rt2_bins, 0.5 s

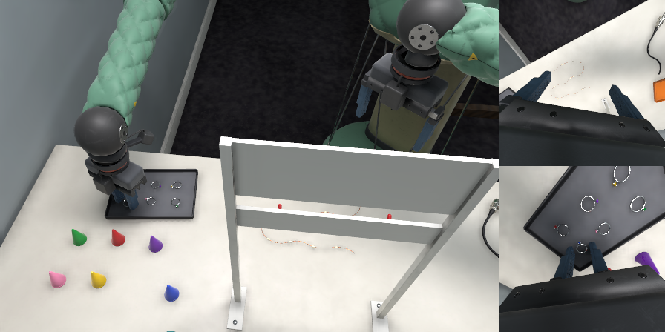R 996 -164 18, 5 1 -100, -28 96 0, 29. L 613 189 222, 0 0 -100, 0 100 0, 110. Camera 1144 363 746, -43 -44 -79, -70 71 -1

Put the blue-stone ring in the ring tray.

0 128 128 145 128 128 128 188 128 128 128 128 128 128 0
